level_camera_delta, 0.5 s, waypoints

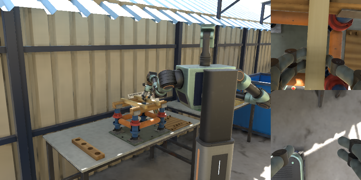R 700 630 1840, -8 96 28, 96 0 27, 73, tips 0 -46 145, 12 45 147, -12 45 147. L 104 529 1985, -20 96 22, 74 0 67, 24, tips 0 21 145, 12 -20 146, -12 -20 147. Base. Camera 827, 0 22 98, 100 -1 0

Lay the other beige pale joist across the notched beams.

R500500500500500500499t500499500i500500500m500501500 L500499500500500500516t500511501i500489500m500489500 B500500500
